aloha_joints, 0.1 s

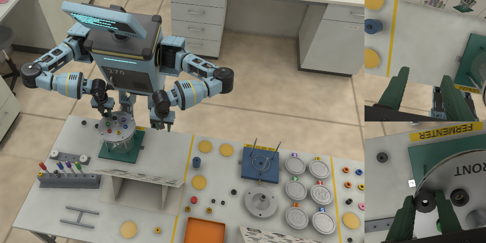R joints 115 24 -104 130 90 -76 -80, 297 -64 214, 1 0 -100, -9 100 0, 28. L joints 127 61 -102 121 -78 91 -121, 389 283 314, 0 0 -100, 0 -100 0, 45. Torso joints 486. Base. Camera 1203 547 1539, -58 -12 -81, -21 98 0
[2.212, 1.073, -1.784, 2.116, -1.356, 1.581, -2.112, 0.41, 2.003, 0.419, -1.823, 2.268, 1.564, -1.332, -1.395, 0.26, 0.486, 0.000, 0.000, 0.000]

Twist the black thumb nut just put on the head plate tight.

[2.217, 1.074, -1.780, 2.116, -1.354, 1.584, -2.112, 0.41, 2.015, 0.417, -1.826, 2.264, 1.574, -1.324, -0.920, 0.17, 0.485, 0.000, 0.000, 0.000]
